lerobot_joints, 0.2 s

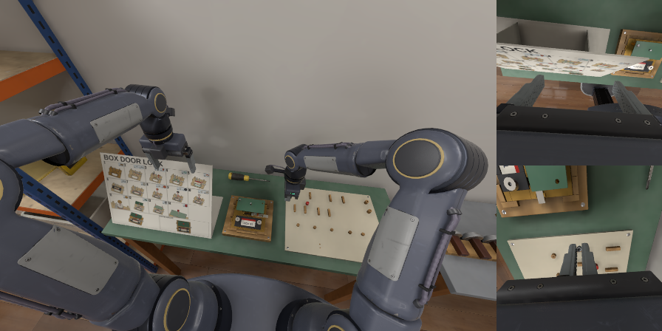R joints -12 42 7 98 -31 51 -50, 471 -87 960, 0 0 -100, 100 -1 0, 8. L joints 1 6 0 97 -21 77 4, 404 299 1152, 0 0 -100, 0 -100 0, 110. Torso joints 577. Base. Camera 51 12 1590, 66 10 -74, 14 -99 0
{"right_j1.pos": -12.4, "right_j2.pos": 42.2, "right_j3.pos": 6.7, "right_j4.pos": 97.8, "right_j5.pos": -31.2, "right_j6.pos": 51.0, "right_j7.pos": -49.7, "right_grip.pos": 7, "left_j1.pos": 1.1, "left_j2.pos": 6.4, "left_j3.pos": 0.0, "left_j4.pos": 96.5, "left_j5.pos": -20.6, "left_j6.pos": 77.5, "left_j7.pos": 3.5, "left_grip.pos": 100, "t1.pos": 577.4, "forward.pos": 0.0, "left.pos": 0.0, "turn_left.pos": 0.0}

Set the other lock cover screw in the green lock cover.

{"right_j1.pos": -18.8, "right_j2.pos": 45.5, "right_j3.pos": 7.4, "right_j4.pos": 96.3, "right_j5.pos": -30.7, "right_j6.pos": 51.4, "right_j7.pos": -43.2, "right_grip.pos": 0, "left_j1.pos": 1.1, "left_j2.pos": 6.4, "left_j3.pos": 0.0, "left_j4.pos": 96.5, "left_j5.pos": -20.5, "left_j6.pos": 77.5, "left_j7.pos": 3.5, "left_grip.pos": 100, "t1.pos": 577.5, "forward.pos": 0.0, "left.pos": 0.0, "turn_left.pos": 0.0}
